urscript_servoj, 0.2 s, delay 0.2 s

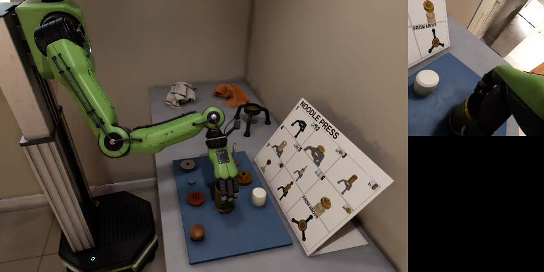R joints 19 39 85 -100 79, 476 -519 89, 0 0 -100, 0 -100 0, 67, tips 15 6 124, 21 88 125, 4 87 125, -12 90 122. Torso joints 774. Base. Camera 238 -1053 701, 24 78 -58, 96 -29 0
servoj([0.3244, 0.6721, 1.4890, -1.7478, 1.3749])
rq_move(78)
set_thumb([0.015, 0.006, 0.124])
set_index([0.021, 0.088, 0.125])
set_middle([0.004, 0.087, 0.125])
set_ring([-0.012, 0.090, 0.122])
set_torso([0.774])
set_base([0.000, 0.000, 0.0000])

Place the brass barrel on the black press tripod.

rq_move(116)
set_thumb([0.015, 0.012, 0.124])
set_index([0.021, 0.080, 0.125])
set_middle([0.004, 0.079, 0.125])
set_ring([-0.012, 0.083, 0.122])
set_base([0.000, 0.000, -0.0001])
